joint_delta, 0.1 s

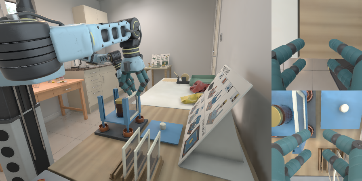R joints 76 45 -71 104 84 -93 85, 481 -144 204, 6 13 -99, 89 -46 0, 17, tips 19 -17 131, 19 17 131, -19 17 131, -19 -17 131. L joints 46 63 -57 126 -121 74 -61, 456 195 130, 35 -18 -92, -47 -88 -1, 36, tips 19 26 131, 19 -26 131, -19 -26 131, -19 26 131. Torso joints 721. Base. Camera 459 -677 349, 4 96 -26, 100 -6 -6

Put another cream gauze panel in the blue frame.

R482603507495526521401501t500500500i500501500m500499499r500500500 L501500500500500501500501i500500500m500500500r500500500 B500500500
